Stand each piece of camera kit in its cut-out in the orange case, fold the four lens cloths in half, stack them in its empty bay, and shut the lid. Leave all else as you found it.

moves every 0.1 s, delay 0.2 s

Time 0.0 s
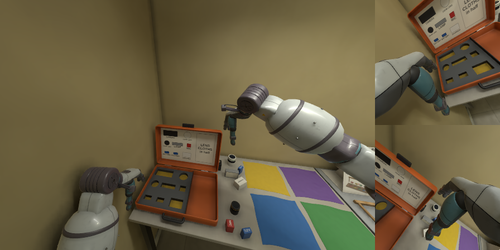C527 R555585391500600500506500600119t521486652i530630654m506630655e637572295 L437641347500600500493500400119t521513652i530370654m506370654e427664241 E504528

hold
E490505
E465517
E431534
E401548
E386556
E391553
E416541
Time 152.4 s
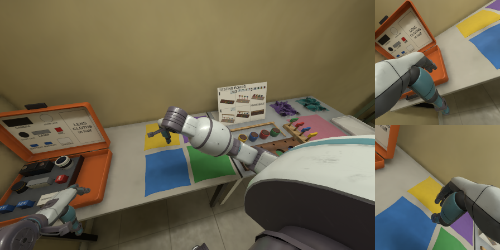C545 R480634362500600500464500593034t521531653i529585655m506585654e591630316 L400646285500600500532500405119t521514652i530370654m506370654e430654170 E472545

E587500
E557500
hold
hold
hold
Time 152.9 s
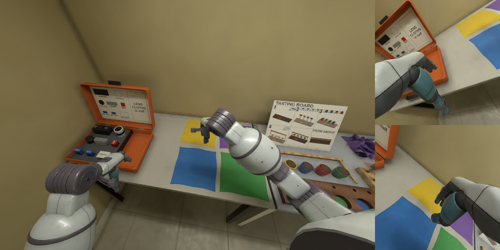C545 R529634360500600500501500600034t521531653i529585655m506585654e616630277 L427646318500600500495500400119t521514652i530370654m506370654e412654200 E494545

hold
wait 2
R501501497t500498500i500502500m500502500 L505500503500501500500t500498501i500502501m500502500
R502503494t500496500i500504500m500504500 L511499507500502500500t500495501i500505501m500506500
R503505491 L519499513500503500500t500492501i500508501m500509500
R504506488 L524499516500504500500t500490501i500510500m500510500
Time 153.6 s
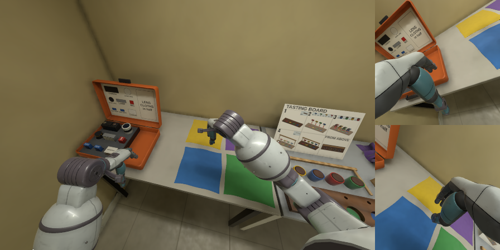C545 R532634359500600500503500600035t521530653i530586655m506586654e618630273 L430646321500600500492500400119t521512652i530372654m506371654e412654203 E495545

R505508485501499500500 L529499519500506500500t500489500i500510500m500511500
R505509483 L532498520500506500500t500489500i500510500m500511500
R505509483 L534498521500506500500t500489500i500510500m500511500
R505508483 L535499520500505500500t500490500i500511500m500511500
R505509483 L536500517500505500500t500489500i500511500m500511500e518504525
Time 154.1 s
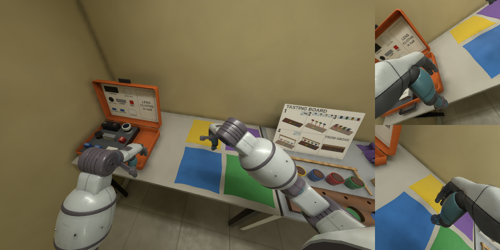C545 R534638352500600501502499600042t521527653i530589655m506589654e623630266 L443645329500600500484500401089t522497653i530387655m506387654e416656217 E495545

R505508483501499500500 L537500514500506499500t500490500i500511500m500511500
R505509483 L538500511501506499500t500490500i500511500m500511500
R505509483 L538499510501506500500t500491500i500511500m500511500e503499518
R504511484 L539501508501505500500t500491500i500505500m500505500e494496518
R504513486500499500500 L538501508501505499500t500498500i500504500m500505500e499497518
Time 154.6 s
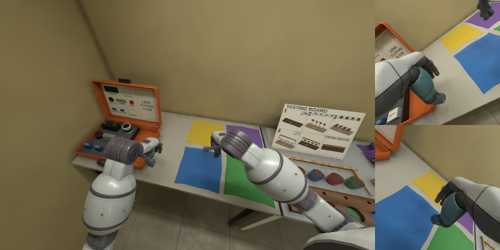C545 R537642343500600502501498600042t521527653i530589655m506589654e628630256 L462645337500600500474500403056t522481653i530405655m506404654e423657228 E495545

R504516488 L538502507501505499500t500497500m500502500
R504517490 L539501508501505499500t500500499m500501500e506499519
R503517492 L540500508501505499500t500494499i500505499m500502499e498495523
R501518494 L538502508501505499500t500498500i500501500m500501500e502496521
R500519497 L537507507501506499500t500497500i500502500e505497516
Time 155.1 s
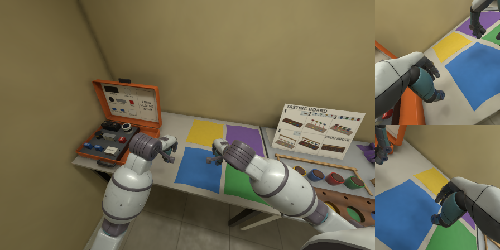C545 R539649337500600502501498600042t521527653i530589655m506589654e632629248 L482645341500600502466501406044t522475653i530410655m506410654e423656239 E495545

R501520498 L534514506500505499500t500501500i500498500e496496515
R501520499 L525523505e491497506
R500520500 L515532503500501499500
R499518500 L506535501
R500515500 L501531500
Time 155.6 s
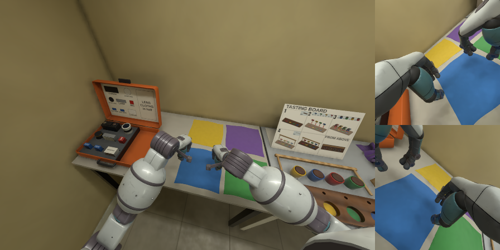C545 R539659335500600502501498600042t521527653i530589655m506589654e632630242 L498652344500600502459502409042t522473653i530411654m506411654e423654244 E495545

R500511500 L499525500
R500508500e502498497 L499517500
R500505500e502498499 L500511500
L500505500
R500502499
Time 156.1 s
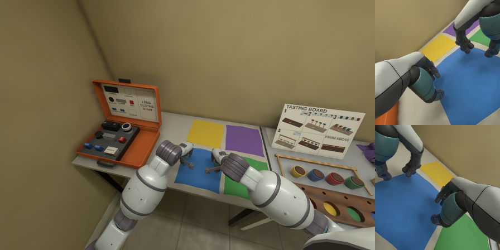C545 R539666336500600502501498600042t521527653i530589655m506589654e632630241 L499665344501600502459502409042t522473653i530411654m506411654e422655238 E495545

hold
R500500500
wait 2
R500503500 L500503500
R500506500 L500506500
R500509500 L500510501
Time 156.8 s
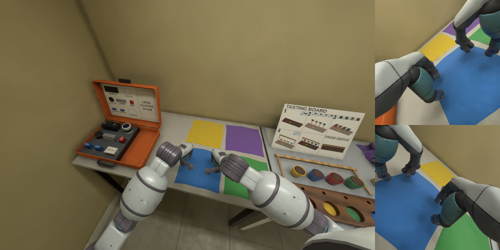C545 R539666336500600502501498600042t521527653i530589655m506589654e632630241 L499666344501600502459502409042t522473653i530411654m506411654e421655238 E495545

R500511500 L500512501
R500513500 L500513501
R500513499 L500512500
R499509500 L500510500
R499507500 L500507500
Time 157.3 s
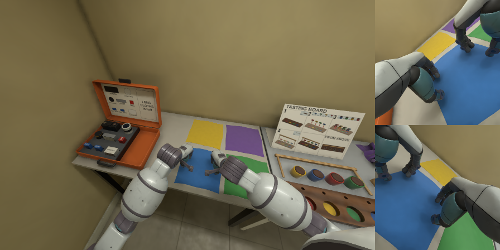C545 R539671336500600502501498600042t521527653i530589655m506589654e632631239 L499671345501600502459502409042t522473653i530411654m506411654e421656236 E495545

R500504500 L500504501
hold
L500501500
hold
hold
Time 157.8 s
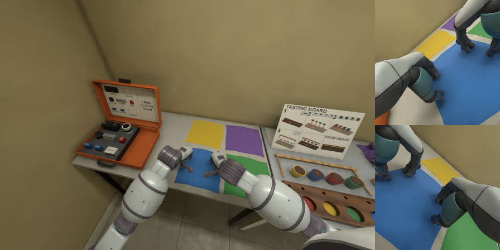C545 R539674336500600502501498600042t521527653i530589655m506589654e631631238 L499674345501600502459502409042t522473653i530411654m506411654e421656235 E495545

R500501500 L500500500
R500502500 L500502500
R500503500 L500503500
R500503500 L500503500
R500504500 L500504500t500500501
hold
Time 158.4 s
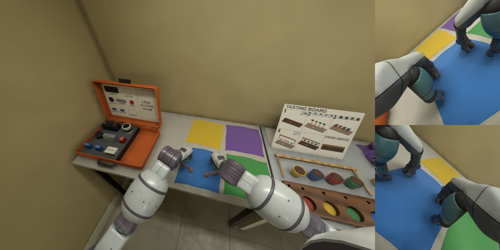C545 R539675336500600502501498600041t521527653i530589655m506589654e631631238 L499674345501600502459502409042t522473653i530411654m506411654e421656235 E495545

hold
Lt500501501
R500503501501500500500t501498500 L500504501
hold
Rt501498501 Lt500502500
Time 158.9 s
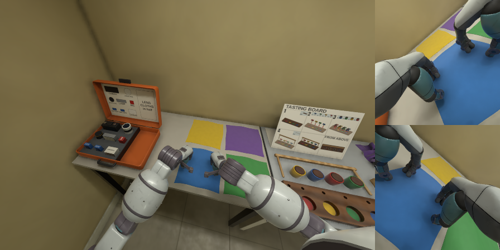C545 R539675336500600502501498600041t521527653i530589655m506589654e631631238 L499674345501600501459502409041t521473654i530411654m506411654e421656236 E495545

hold
R500503501500500500500 L500503501500500500500
R500503501499500500500 L500503501499500501500
R500503501498500500500
L500502501499500501500
R500502500499500500500 Lm500499500
R500502500 L499503500
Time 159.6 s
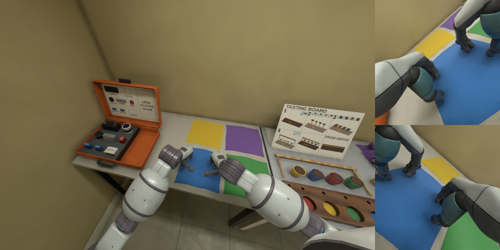C545 R539675336500600499501501600042t521527653i530589655m506589654e631631239 L499674345500600500459500409042t521473653i530411654m506411654e422656237 E495545

Rt501498500 Li500499501
hold
hold
Rt501499500i501501500
Lt500499500i500498500
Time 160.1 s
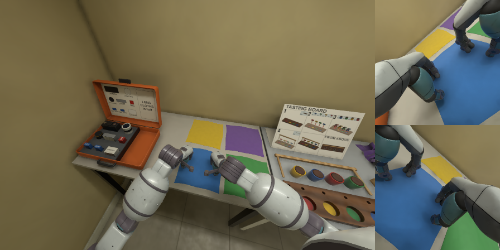C545 R539675336500600499500501600042t521526653i530589654m506589654e631631239 L499674345500600500459500409042t521474653i530412655m506410654e422656237 E495545

Rt500504500i500497500m500497500 L499503500499500501500t500496500i500504500m500503500
Rt500505500i500496500m500496500 L499504500t500494500i500505500m500505500
R499503500t500505500m500496500
Rt500505500i500495500m500496500 Lt500495500i500501500m500505500
Rt500506500i500495500m500496500 Lt500496500m500505500
R500504500i500499500m500496501 Lt500496500m500505500
Rt500506499m500496500 Lt500496500m500505500
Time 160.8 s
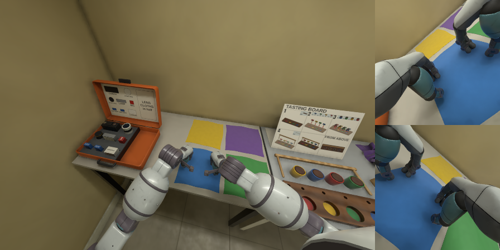C545 R539675336500600499501501600036t521529654i530588655m506584654e631632239 L499674346500600500459500409032t522467653i530413655m506416654e422656237 E495545

Rt500507499m500495500 Lt500496500m500505500
R500503500m500494500 Lt500496500m500505500
Rt500505500 L500505500t500496500m500505500
Rt500505500m500495500 Lt500496500m500505500
Rt500504500m500494500 L499504500t500496500m500505500
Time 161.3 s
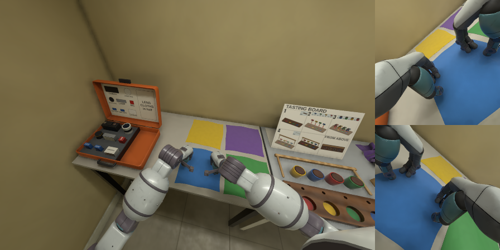C545 R539675336500600500501500600026t521535653i530588655m506577655e631632239 L499674345500600500459500409023t522461653i530412655m506424655e422656237 E495545

Rt500506500m500494500 Lt500495500m500505500
R500504500t500506500m500494500 Lt500495500m500505500
Rt500507499m500494499 Lt499495500m500505500
R500503501t500503499m500494500 Lt499495500m500505500
Rm500495500 L500505500t500495500m500505500
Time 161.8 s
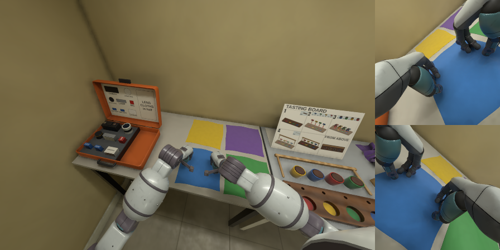C545 R539674336500600499501501600019t521538654i530588655m506568655e631632239 L499674346500600500459500409013t522455654i530412655m506432655e422656237 E495545

Rm500495500 Lt500495500m500505500
R500503500t501511497i500494499m500498498 Lt500494500m500504500
Rt502522494i500487497m500496497 L499504500t500493499i500502499m500501499
R500504500t503529490i500482495m500494496 Lt501487495i500509498m500503498
Rt502520492i500484496 Lt502477491i500516496m500507496
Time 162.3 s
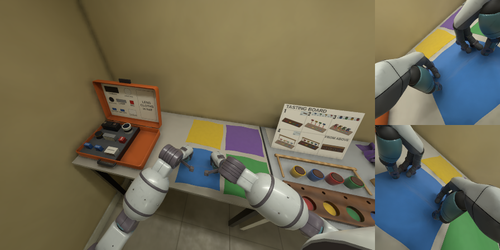C545 R539675336500600499501501600009t521544652i530586655m506561654e631632239 L499674345500600500459500409005t521451655i530412655m506439655e422656237 E495545

Rt501513494i500490497m501494497 L500504501t503471487i500518495m501509495
Rt500508497 Lt502478490
R500500500500500500500t498484506i500506503m500503503 L500500500t501485492i499510497
Rt498488506i500503503m499503503 Lt501486493m500505498
Rt498491505i500502502
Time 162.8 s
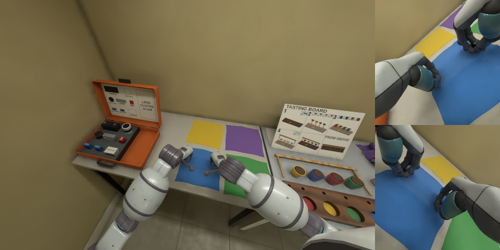C545 R539675336500600499501501600000t524560648i530575652m507558652e631632239 L499675345499600499459499409000t524436649i530423652m507443652e422656237 E495545

Rt498498502i500499501 Li500510497
Rt498502501i500497501
Rt499503500
R500501500t499504500i500495500 L500500500
R500500500i500494500 L500498500t501486493
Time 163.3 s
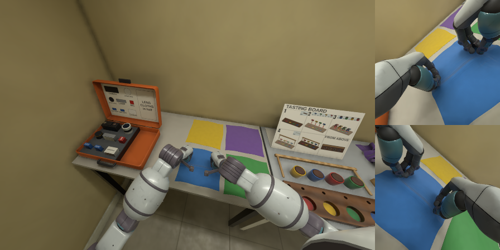C545 R539675336500600500501500600000t522552653i530574655m506560654e631632239 L499675345499600499459499409000t523436649i530422653m506444652e422656237 E495545

R500497500499501500500i500493500 L500495500500499500500
R500494500499502500500i500492500 L500492501
R500491500i500492499 L500491501500498499500
R500491501500502499500t499504498i500493498m500498499 L500490501
R500492501t501515495i499488495m501495498 L500492500500498500500t501490495i499508498m500499499
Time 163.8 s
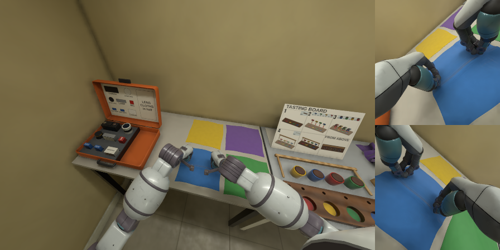C545 R539673336500600499502501600000t522553654i530569656m506561655e630632240 L499672346499600499460499409000t523436649i530422653m506444652e423656238 E495545

R499494500500501500500t502526490i498482492m501492496 L500494500t499497498i500503500m500497500
R500497500t500499500i499498499m500504500 L500498500t499504501i500498501m500495501
L500499500t498510503i500494502m500494503
R500500500i501497499 Li500495501m499495502
hold
